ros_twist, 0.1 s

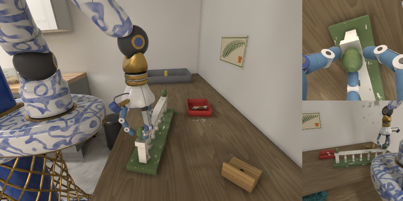R 386 -86 135, -1 0 -100, -52 86 0, 36, tips 0 -26 147, 22 12 147, -22 13 147. Base. Camera 448 -472 391, -6 92 -38, 100 4 -6

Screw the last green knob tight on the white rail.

twist: {linear: {x: 0.000, y: 0.000, z: 0.000}, angular: {x: 0.00, y: 0.00, z: 1.18}}
gripper: {position: 0.036}
thumb: {thumb_x: 0.000, thumb_y: 0.000, thumb_z: 0.000}
index: {index_x: 0.000, index_y: 0.000, index_z: 0.000}
middle: {middle_x: 0.000, middle_y: 0.000, middle_z: 0.000}
cmd_vel: {linear: {x: 0.000, y: 0.000}, angular: {z: 0.00}}
